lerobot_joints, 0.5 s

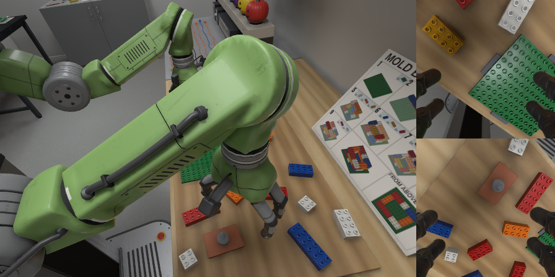R joints 0 -40 91 64 115 154 -9, 416 -199 987, -1 0 -100, -55 83 1, 97, tips 18 -58 147, 18 55 147, -18 55 147, -18 -55 147. L joints 1 -27 66 74 121 148 -122, 434 198 929, 0 -1 -100, 48 -88 1, 97, tips 18 58 147, 18 -55 147, -18 -55 147, -18 55 147. Torso joints 767. Base. Camera 329 -362 1356, 17 67 -72, 94 -34 -9
{"right_j1.pos": 0.2, "right_j2.pos": -40.2, "right_j3.pos": 91.1, "right_j4.pos": 63.5, "right_j5.pos": 115.2, "right_j6.pos": 153.6, "right_j7.pos": -8.7, "right_grip.pos": 77, "right_thumb_x.pos": 18.4, "right_thumb_y.pos": -58.0, "right_thumb_z.pos": 147.0, "right_index_x.pos": 18.4, "right_index_y.pos": 55.0, "right_index_z.pos": 147.1, "right_middle_x.pos": -18.4, "right_middle_y.pos": 55.0, "right_middle_z.pos": 147.1, "right_ring_x.pos": -18.4, "right_ring_y.pos": -55.0, "right_ring_z.pos": 147.1, "left_j1.pos": 0.5, "left_j2.pos": -27.3, "left_j3.pos": 66.5, "left_j4.pos": 73.6, "left_j5.pos": 120.5, "left_j6.pos": 147.9, "left_j7.pos": -121.5, "left_grip.pos": 77, "left_thumb_x.pos": 18.4, "left_thumb_y.pos": 57.9, "left_thumb_z.pos": 146.9, "left_index_x.pos": 18.4, "left_index_y.pos": -55.1, "left_index_z.pos": 146.9, "left_middle_x.pos": -18.4, "left_middle_y.pos": -55.1, "left_middle_z.pos": 146.9, "left_ring_x.pos": -18.4, "left_ring_y.pos": 55.1, "left_ring_z.pos": 146.9, "t1.pos": 766.8, "forward.pos": 0.0, "left.pos": 0.0, "turn_left.pos": 0.0}

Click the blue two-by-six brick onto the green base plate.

{"right_j1.pos": 7.3, "right_j2.pos": -12.4, "right_j3.pos": 80.1, "right_j4.pos": 40.1, "right_j5.pos": 127.8, "right_j6.pos": 137.7, "right_j7.pos": -50.4, "right_grip.pos": 52, "right_thumb_x.pos": 18.4, "right_thumb_y.pos": -43.6, "right_thumb_z.pos": 147.0, "right_index_x.pos": 18.4, "right_index_y.pos": 34.5, "right_index_z.pos": 147.0, "right_middle_x.pos": -18.4, "right_middle_y.pos": 34.5, "right_middle_z.pos": 147.0, "right_ring_x.pos": -18.4, "right_ring_y.pos": -34.5, "right_ring_z.pos": 147.0, "left_j1.pos": 11.6, "left_j2.pos": -3.9, "left_j3.pos": 55.8, "left_j4.pos": 60.2, "left_j5.pos": 120.9, "left_j6.pos": 146.7, "left_j7.pos": -97.3, "left_grip.pos": 51, "left_thumb_x.pos": 18.4, "left_thumb_y.pos": 43.4, "left_thumb_z.pos": 146.9, "left_index_x.pos": 18.4, "left_index_y.pos": -33.5, "left_index_z.pos": 146.9, "left_middle_x.pos": -18.4, "left_middle_y.pos": -33.5, "left_middle_z.pos": 146.9, "left_ring_x.pos": -18.4, "left_ring_y.pos": 33.6, "left_ring_z.pos": 146.8, "t1.pos": 766.3, "forward.pos": -0.1, "left.pos": 0.1, "turn_left.pos": 0.0}
